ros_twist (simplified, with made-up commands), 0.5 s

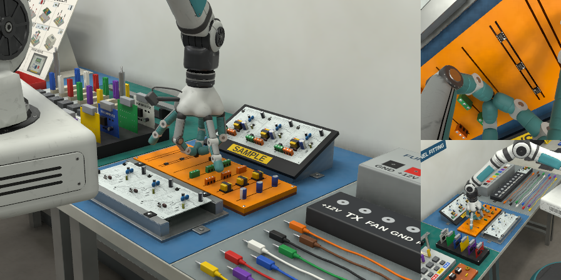R 561 366 26, -7 -2 -100, 98 19 -7, 4, tips 0 -10 133, 105 -34 135, 7 8 133, -7 8 133, -105 -34 136. Base. Camera -56 -691 488, 50 80 -33, 85 -52 1

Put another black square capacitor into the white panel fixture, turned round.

twist: {linear: {x: -0.037, y: -0.010, z: 0.008}, angular: {x: 0.00, y: -0.01, z: 0.57}}
gripper: {position: 0.000}
thumb: {thumb_x: 0.000, thumb_y: 0.000, thumb_z: 0.000}
index: {index_x: 0.000, index_y: 0.000, index_z: 0.000}
middle: {middle_x: 0.000, middle_y: 0.000, middle_z: 0.000}
ring: {ring_x: 0.000, ring_y: 0.000, ring_z: 0.000}
little: {little_x: 0.000, little_y: 0.000, little_z: 0.000}
cmd_vel: {linear: {x: 0.000, y: 0.000}, angular: {z: 0.000}}
